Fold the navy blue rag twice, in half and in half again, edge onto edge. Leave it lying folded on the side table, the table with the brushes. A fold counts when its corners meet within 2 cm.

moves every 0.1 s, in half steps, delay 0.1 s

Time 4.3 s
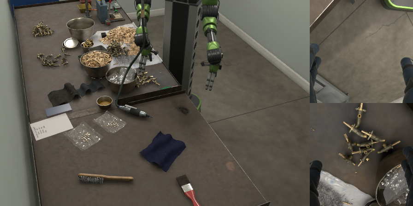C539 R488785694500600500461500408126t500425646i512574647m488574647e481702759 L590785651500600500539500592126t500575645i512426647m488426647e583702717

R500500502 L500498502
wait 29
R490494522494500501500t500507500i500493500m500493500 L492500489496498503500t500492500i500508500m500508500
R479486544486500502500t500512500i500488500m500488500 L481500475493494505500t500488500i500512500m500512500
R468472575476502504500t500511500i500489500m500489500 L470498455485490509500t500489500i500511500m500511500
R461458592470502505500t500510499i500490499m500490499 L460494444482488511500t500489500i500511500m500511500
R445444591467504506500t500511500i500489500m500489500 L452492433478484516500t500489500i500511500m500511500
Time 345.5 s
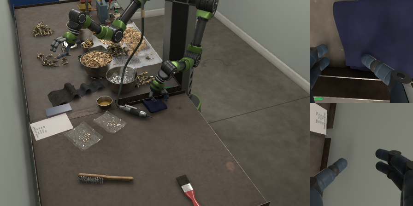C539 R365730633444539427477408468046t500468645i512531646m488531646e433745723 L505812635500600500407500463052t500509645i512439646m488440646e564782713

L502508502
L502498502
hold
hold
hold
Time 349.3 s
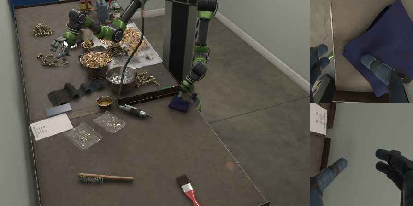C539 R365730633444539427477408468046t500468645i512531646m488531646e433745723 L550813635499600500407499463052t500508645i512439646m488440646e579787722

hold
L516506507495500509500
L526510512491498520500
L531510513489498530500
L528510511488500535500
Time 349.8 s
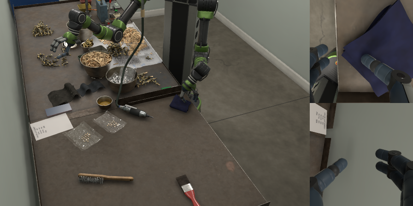C539 R365730633444539427477408469046t500468645i512531646m488531646e433745723 L553813636493600496408492463052t500508645i512439646m488440646e581788725

L524512510486500535500
L522512510486500535500
L522512510486500537500
L522512508486500537500
L520512509486500537500
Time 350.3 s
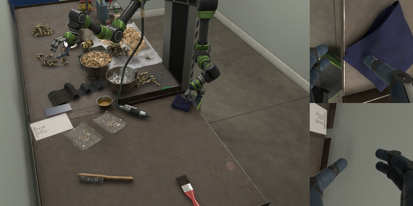C539 R365730633444539427477408469046t500468645i512531646m488531646e433745723 L557814638466593486414463465055t500511646i512439646m488440646e583789735

L520510509486500535500
L518510509486500535500
L518510509484498537500
L518510509484498537500
L517510507486500537500
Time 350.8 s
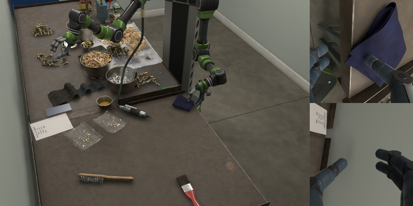C539 R365730633444539427477408468046t500468645i512531646m488531646e433745723 L560815639442578476428437471056t500512646i512439646m488440646e583789741

L517508507486500535500
L517508507486500535500
L517508507486500535500
L515508505487500531500
L511504504492500522500
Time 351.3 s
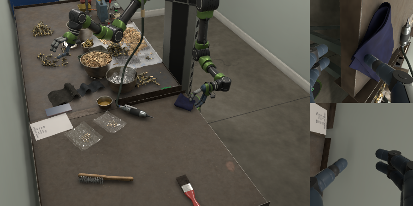C539 R365730633444539427477408468046t500468645i512531646m488531646e433745723 L563816640423556469448417479056t500513647i512439646m488440646e583789742

hold
hold
hold
L504502501
L507502503
L509502505
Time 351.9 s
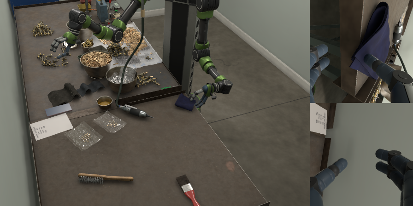C539 R365730633444539427477408468046t500468645i512531646m488531646e433745723 L563816641420550468454413481056t500512647i512439646m488440646e584789741

L509500505
hold
hold
hold
Li500506501m500508501
Li500511502m500511502
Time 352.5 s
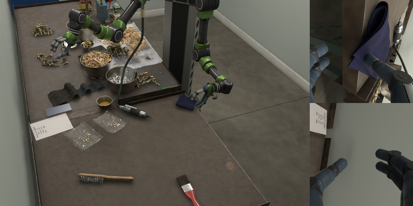C539 R365730633444539427477408468046t500468645i512531646m488531646e433745723 L565816641420550468454413481056t500512647i512439646m488440646e584789741

Li500511501m500511501
Li500511501m500511501
Li500511500m500511500
Li500511500m500511500
Li500511500m500510500
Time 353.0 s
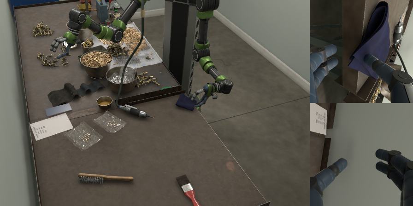C539 R365730633444539427477408468046t500468645i512531646m488531646e433745723 L565816641420550468454413481041t500512647i512454648m488455648e584789741

Li500509500m500509500
Li500508500m500508500
Li500508500m500508500
Li500508500m500507500
Li500508500m500507500
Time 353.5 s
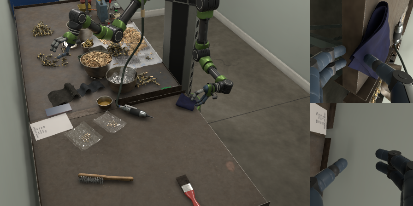C539 R365730633444539427477408468046t500468645i512531646m488531646e433745723 L565816641420550468454413481027t500512647i512468648m488469648e584789741

Li500508500m500507500
Li500508499m500507499
Li500508499m500508499
Li500508499m500508499
Li500507499m500507499
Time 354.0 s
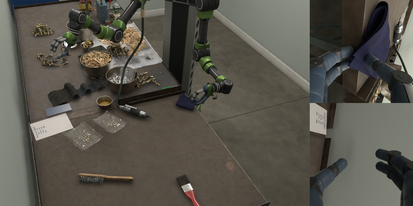C539 R365730633444539427477408468046t500468645i512531646m488531646e433745723 L565816641420550468454413481016t500512647i512480647m488479647e584789741

Lm500505500
Lm500503500
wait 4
Lt500497499i500505500m500506500
hold
Li500506500m500506500
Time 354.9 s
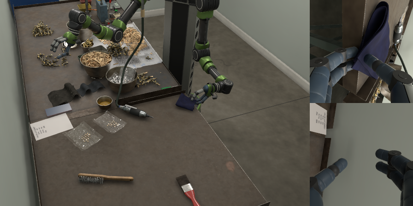C539 R365730633444539427477408468046t500468645i512531646m488531646e433745723 L565816641420550468454413481008t500513647i512487647m488488647e584789741

Li500507499m500507499
Li500507499m500508499
Li500507499m500508499
Li500507499m500504498
Li500508499m500503498
Lt500493497i500504498m500506498
Lt500489496i500507497m500509497
Li500507496
L500498500
L502486502
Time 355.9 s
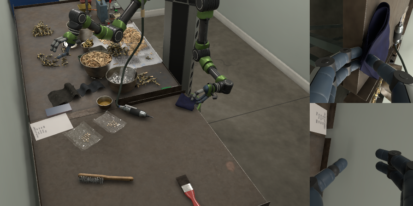C539 R365730633444539427477408468046t500468645i512531646m488531646e433745723 L565816641420550468453414481005t500515647i512493648m488493648e584789741

L504470501
L502452498
L497440494t500489496m500508497
L492434489t500488495i500508497m500509496
L490432488t500487494i500509496
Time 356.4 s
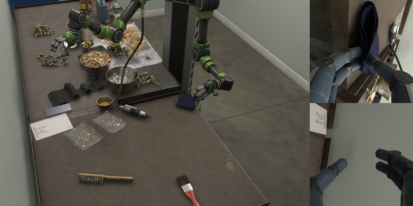C539 R365730633444539427477408468046t500468645i512531646m488531646e433745723 L565808640420551468453414481004t500515647i512493647m488494648e583789741

L485432484498500502500t500486494m500510496
L482434481t500485494i500510496
L478436479497500505500i500511495m500511495
L478438477t500484493
L478442479499500504500
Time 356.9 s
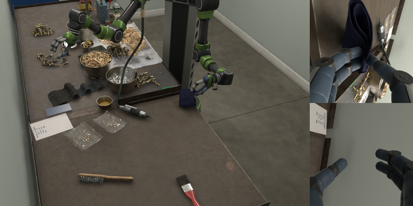C539 R365730633444539427477408468046t500468645i512531646m488531646e433745723 L561794636419549467454413482004t500515647i512493647m488495647e584789739

L482446481499500504500
L488464488
hold
hold
hold
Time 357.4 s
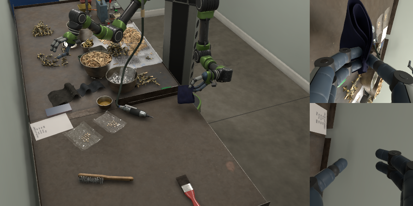C539 R365730633444539427477408468046t500468645i512531646m488531646e433745723 L558785633418548467456412482004t500515647i512493647m488495647e585789736

L502498502
hold
L504498499493498495500
L507498493483498485500
L512498486471498473500
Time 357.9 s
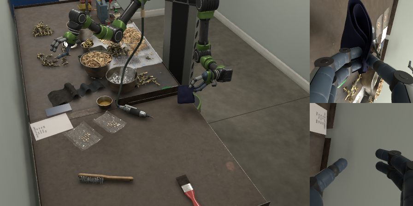C539 R365730633444539427477408468046t500468645i512531646m488531646e433745723 L558785633419548466455412483004t500515647i512493647m488495647e585789736

L514496477459498463500
L515498471452500458500
L517498469447500454500
L517498469447504452500
L515498469447506452500
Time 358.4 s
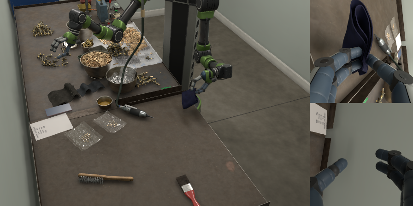C539 R365730633444539427477408468046t500468645i512531646m488531646e433745723 L561785626435555448431428510004t500514647i512493647m488495647e585789734

L513498471447508454500
L514498473445510455500
L512500476445512455500
L510500476445514455500
L506500479448516456500t500485494
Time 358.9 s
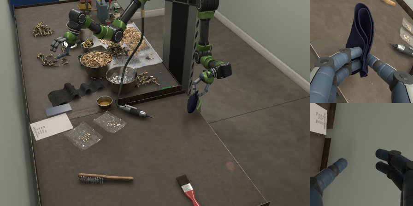C539 R365730633444539427477408468046t500468645i512531646m488531646e433745723 L565785619450550429414467538003t500514646i512493647m488495647e586789732

L503500483448518456500
L500498488448520456500
L496496490450522456500
L495492493450526456500
L491488495450528456500
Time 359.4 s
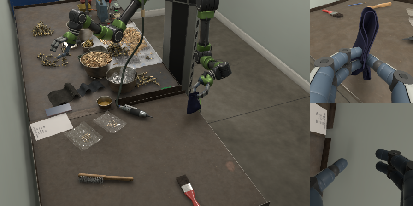C539 R365730633444539427477408468046t500468645i512531646m488531646e433745723 L565785615453535419417514554003t500514646i512493647m488495647e586789731

L490486500452530456500
L486484502452530458500
L485486507454532457500
L484488511454536457500
L482490515456538457500
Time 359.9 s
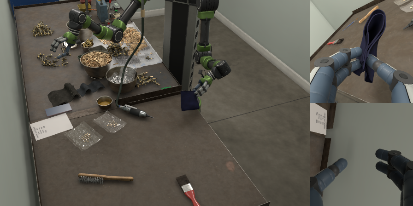C539 R365730633444539427477408468046t500468645i512531646m488531646e433745723 L562782615444522420443559557003t500514646i512493647m488494647e586788729

L483492517458540459500
L481496522460540458500
L482500525462542458500
L483504529463544460500
L485506533465546459500
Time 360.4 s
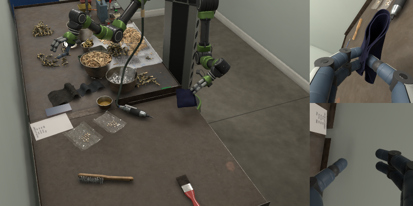C539 R365730633444539427477408468046t500468645i512531646m488531646e433745723 L557781620427520434483588545003t500513646i512493647m488495647e586788727

L490510534466548459500
L492512538468550459500
L496514537473548462500
L498512535478542469500
L501510526486530478500
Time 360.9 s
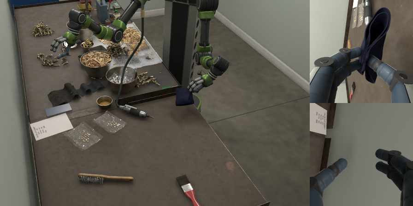C539 R365730633444539427477408468046t500468645i512531646m488531646e433745723 L555784628415530457523595520003t500513646i512493647m488495647e586788725

hold
hold
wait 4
L498498502
hold
hold
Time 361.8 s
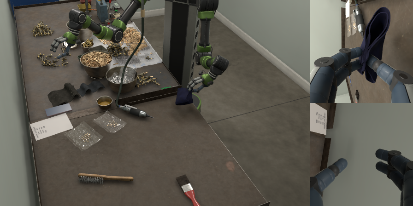C539 R365730633444539427477408468046t500468645i512531646m488531646e433745723 L555785630413535464532594514003t500513646i512493647m488495647e586787724

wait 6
L502516502499502496500
L505534503501502494500
L507550505503500491500
L509556507503500491500
L516556507504500487500
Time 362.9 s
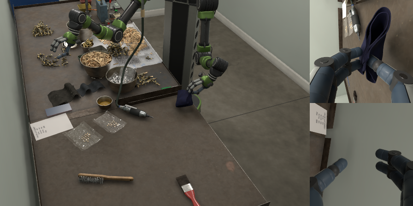C539 R365730633444539427477408468046t500468645i512531646m488531646e433745723 L555790631414537465535593514003t500514646i512493647m488495647e585788726

L522554508505500485500
L526550512507500483500
L529550515507500483500
L531548515509500480500
L531548515508500478500
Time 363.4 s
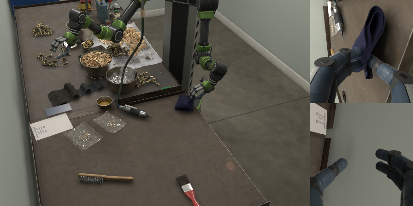C539 R365730633444539427477408468046t500468645i512531646m488531646e433745723 L560803632419548467544588518003t500514646i512493647m488495647e585788729

L528542511508500478500
L524538510509500480500i500510496
L516524507506500487500
hold
hold
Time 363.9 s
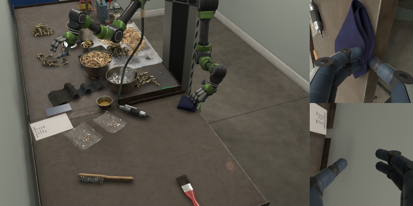C539 R365730633444539427477408468046t500468645i512531646m488531646e433745723 L566812635426561471556579523003t500514647i512493647m488495647e585788729

hold
hold
L500502502
L500504502
L500508502
L500508500
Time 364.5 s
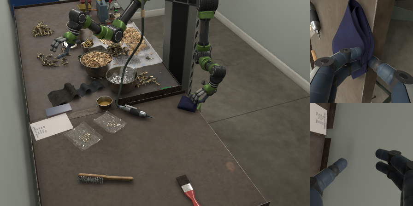C539 R365730633444539427477408468046t500468645i512531646m488531646e433745723 L566813635427562471557579523003t500514647i512493647m488495647e585788730

L500508500
L500508502
L500498502
hold
hold
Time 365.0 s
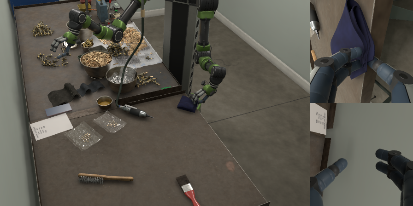C539 R365730633444539427477408469046t500468645i512531646m488531646e433745723 L566814635427561470557579523003t500514647i512493647m488495647e585788730

hold
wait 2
Lt500498497i500502498m500499499
Lt500504498
Lt500512503
Lt500512503i500503498m500502499
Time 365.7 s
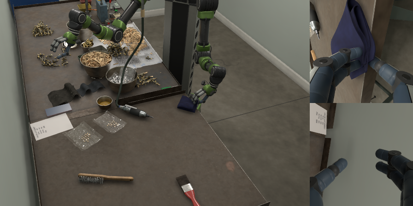C539 R365730633444539427477408468046t500468645i512531646m488531646e433745723 L566814635427562471557579523007t500518646i512494646m488493646e585788730

Lt500512502i500503498m500502498
Lt500512501i500503498
Lt500512501
Lt500512501
Lt500512500
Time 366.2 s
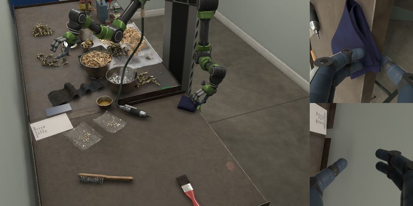C539 R365730633444539427477408468046t500468645i512531646m488531646e433745723 L566814635427562471557579523024t500537649i512497643m488496644e585788730

Lt500512500
Lt500512499
Lt500512499
Lt500512498
Lt500512498
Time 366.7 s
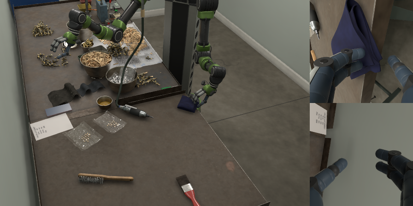C539 R365730633444539427477408468046t500468645i512531646m488531646e433745723 L566814635427562471557579523042t500556649i512497643m488496644e585788730

L500502502t500512497
L500504500t500512496
L498506500t500512496
L498504500t500510497
L496502501t500507498
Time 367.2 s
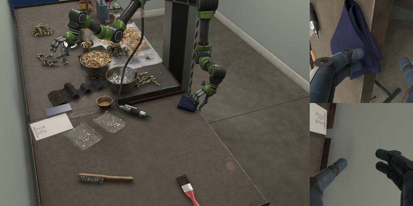C539 R365730633444539427477408468046t500468645i512531646m488531646e433745723 L565814635427562471557579523061t500574644i512497643m488495644e584788730

L494502499t500506498
L494502499t500506497
L493500497t500506497
L496500499t500505498
hold
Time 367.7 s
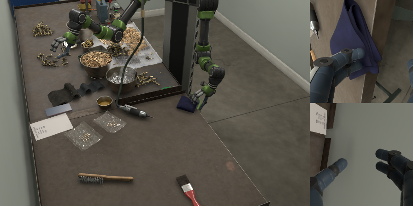C539 R365730633444539427477408468046t500468645i512531646m488531646e433745723 L564814634427562471557579523071t500584640i512497643m488495644e584788730

Lt500504498
Lt500505497
Lt500505497
Lt500500501
Lt500503498
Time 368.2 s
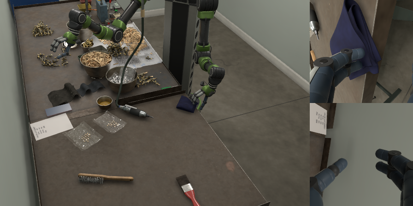C539 R365730633444539427477408468046t500468645i512531646m488531646e433745723 L564814634427562471557579523078t500591637i512497643m488495644e584788729

hold
hold
hold
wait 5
L491500497500500498500
L483500495499500496500
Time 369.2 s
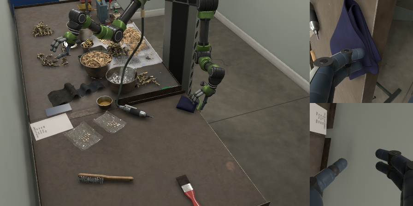C539 R365730633444539427477408468046t500468645i512531646m488531646e433745723 L564814634427562471557579523080t500593635i512497643m488495644e584788729

L476500492501500496500
L476500490501500496500
L474500490501500496500
L474500490501500496500
L474500490501500496500
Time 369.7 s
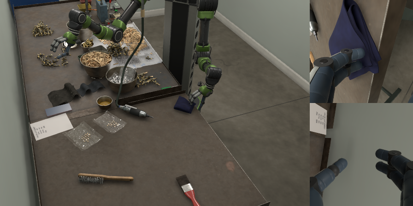C539 R365730633444539427477408468046t500468645i512531646m488531646e433745723 L560814632429564471559577524080t500593635i512497643m488495644e584788728

L474500490501500496500
L474500490501500496500
L476500492501500496500
L485500495
hold
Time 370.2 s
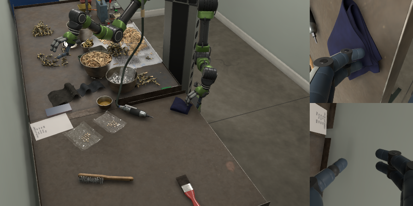C539 R365730633444539427477408468046t500468645i512531646m488531646e433745723 L554814630431567472562575525080t500593635i512497643m488495644e582788725

L498500500
hold
hold
L498496502
L500492502
L500486502500500502500
